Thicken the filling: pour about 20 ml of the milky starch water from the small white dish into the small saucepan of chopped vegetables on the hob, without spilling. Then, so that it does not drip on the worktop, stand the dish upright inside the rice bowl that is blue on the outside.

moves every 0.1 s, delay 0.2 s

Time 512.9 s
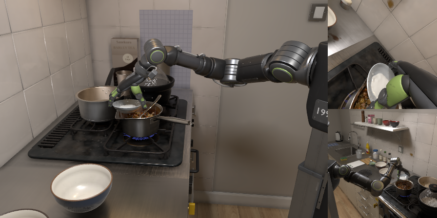C523 R470590472509599513401508511084t518499614i525617599m507617605r489617600l470599589e562564488

R501499499502500500500
hold
hold
hold
hold
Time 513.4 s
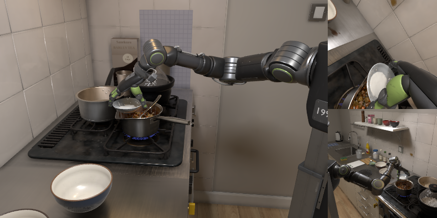C523 R470590472510598518401508512084t518499614i525617599m507617605r489617600l470599589e562563488

hold
hold
hold
hold
hold
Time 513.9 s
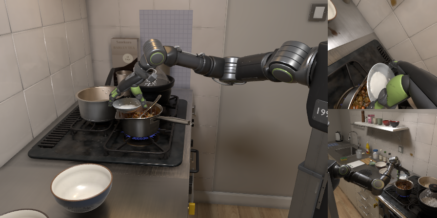C523 R470590472510598518401508512084t518499614i525617599m507617605r489617600l470599589e562563488

hold
hold
hold
hold
hold
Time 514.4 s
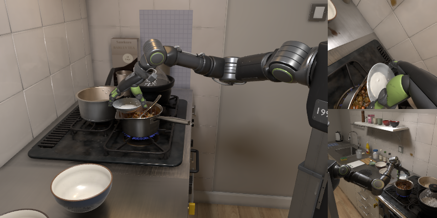C523 R470590472510598518401508512084t518499614i525617599m507617605r489617600l470599589e562563488

hold
hold
hold
hold
hold
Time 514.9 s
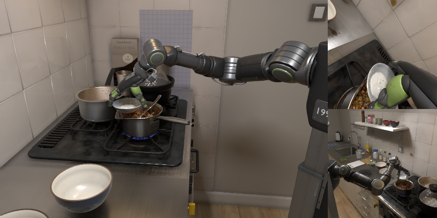C523 R470590472510598518401508512084t518499614i525617599m507617605r489617600l470599589e562563488

hold
hold
hold
hold
hold
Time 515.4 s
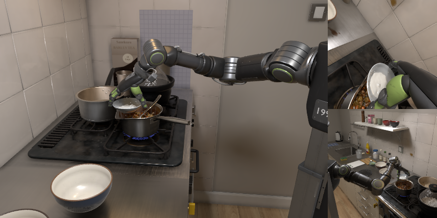C523 R470590472510598518401508512084t518499614i525617599m507617605r489617600l470599589e562563488

hold
hold
hold
hold
hold
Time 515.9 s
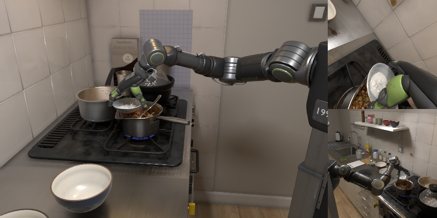C523 R470590472510598518401508512084t518499614i525617599m507617605r489617600l470599589e562563488

hold
hold
hold
hold
hold
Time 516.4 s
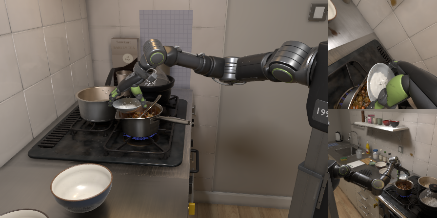C523 R470590472510598518401508512084t518499614i525617599m507617605r489617600l470599589e562563488

hold
hold
hold
hold
hold
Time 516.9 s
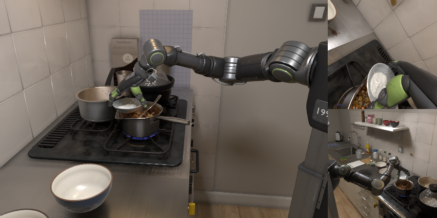C523 R470590472510598518401508512084t518499614i525617599m507617605r489617600l470599589e562563488

hold
hold
R500499498
R499498495
R498498490500499500500
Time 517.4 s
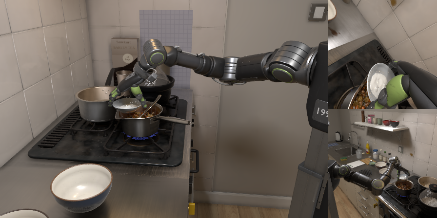C523 R470590472510598518401508512084t518499614i525617599m507617605r489617600l470599589e562563488

R496497481
R493496472500498500500
R490495463500498500500
R488495456500497500500
R488495452500497501500
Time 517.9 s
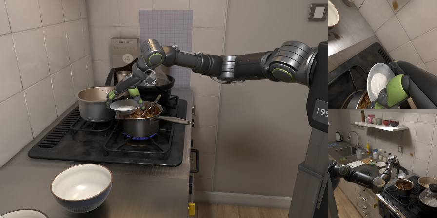C523 R467589464510598518401508510084t518499614i525617599m507617605r489617600l470599589e556558486

R488495451500497501500
R487497451500497500500
R487501451500497500500
R487505451
R487507450499497501500
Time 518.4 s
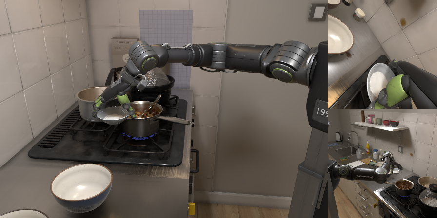C523 R461588440509598520400508505084t518499614i525617599m507617605r489617600l470599589e543542478

R487507451499497501500
R487508452499497501500
R488508452500497500500
R488508452500497500500
R488510452499497501500
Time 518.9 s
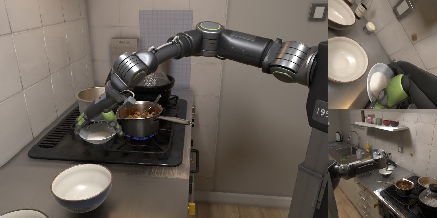C523 R454592416508598520400508501084t518499614i525617599m507617605r489617600l470599589e532530459

R489512456499497501500
R492517467
R496520480
R499519491
R500513498
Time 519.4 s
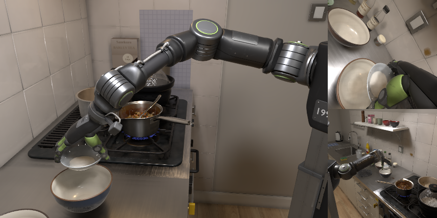C523 R449599395508598520400508496084t518499614i525617599m507617605r489617600l470599589e527531439

R501505500
R501501500
hold
hold
hold
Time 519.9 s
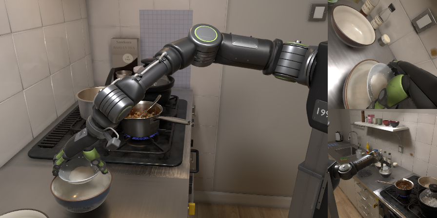C523 R449604394507598520400508496084t518499614i525617599m507617605r489617600l470599589e527532437

hold
hold
R502497501
hold
hold
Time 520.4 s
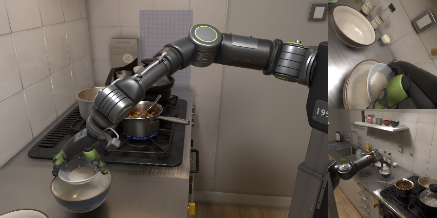C523 R449604394507598520400508496084t518499614i525617599m507617605r489617600l470599589e527532437

R502498500
hold
hold
hold
hold
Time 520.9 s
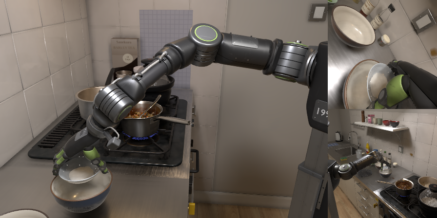C523 R449604394507598520400508496084t518499614i525617599m507617605r489617600l470599589e527532438

R501505500
R501512500
R500520500500499501500
R500522500
R501520500
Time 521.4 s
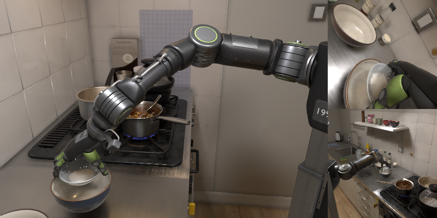C523 R449607394507598519400508496084t518499614i525617599m507617605r489617600l470599589e526534437

R501514500
R502510500l500498501
R502509500
Rr499502499
Rt501504501r499503498l501498501
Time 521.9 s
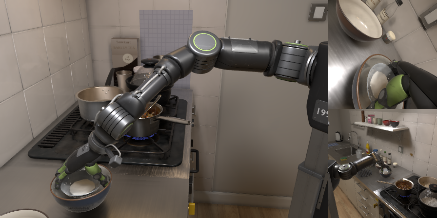C523 R448615394506598520400507495084t518499614i525617599m507617605r490616600l470598589e526537435

Rt502502500r499504498
Rt502501500r499504497l501498501
hold
Rt501495499l500498501
hold
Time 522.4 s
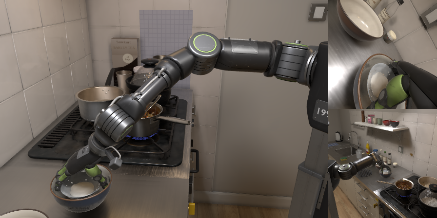C523 R448616394506598519400507495084t517501614i525617598m507618604r490617601l471595591e526537434

hold
Rt501497499l501498501
hold
hold
hold
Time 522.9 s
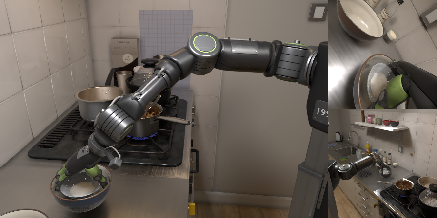C523 R448616394506598519400507495084t517500613i525616599m507617605r490616600l471593592e526537434

hold
hold
hold
hold
hold
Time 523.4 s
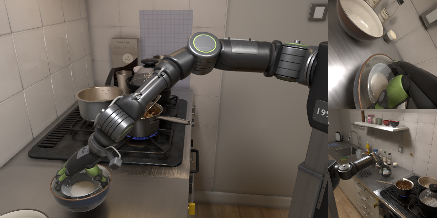C523 R448616394506598519400507495084t517500613i525616599m507617605r490617600l472592593e526537434

hold
hold
R502500501
R501499501
R501498500
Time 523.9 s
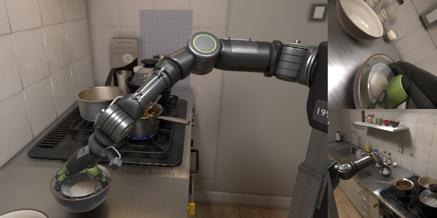C523 R448616394506598519400507495084t517500613i525616599m507617605r490616600l472592593e526537434

R501497500
R502496500
R502495500l500498501
R502494500
R501495500r499502499
